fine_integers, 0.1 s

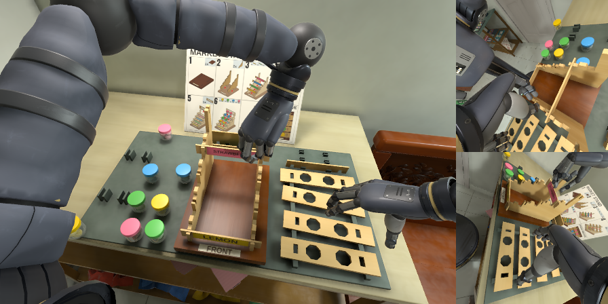R 421 -140 937, 0 0 -100, 26 97 0, 96, tips 15 -12 123, 21 106 124, 4 106 125, -13 107 122, -28 104 102. L 474 105 1016, 14 -3 -99, 93 -35 14, 14, tips 15 -33 124, 24 -61 126, 6 -61 125, -10 -40 65, -22 -40 59. Base. Head 22 46. Camera 125 30 1375, 64 26 -72, 38 -93 0
42128,-14034,93724,4086,31141,22,9600,1499,-1209,12304,2110,10586,12386,395,10634,12532,-1255,10670,12162,-2816,10437,10222,47413,10543,101639,24978,17235,1472,1373,1527,-3251,12434,2370,-6107,12550,590,-6140,12517,-986,-4031,6548,-2157,-3952,5864,0,0,0,3849,8029

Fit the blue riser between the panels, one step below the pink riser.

42105,-14004,93719,4086,31136,21,9600,1492,-1200,12307,2102,10624,12470,393,10631,12533,-1256,10666,12164,-2816,10434,10224,47773,7634,100643,26659,13195,1855,1343,1525,-3290,12465,2368,-6115,12550,587,-6147,12514,-988,-4032,6639,-2126,-3958,5855,-6,-1,2,3841,8029
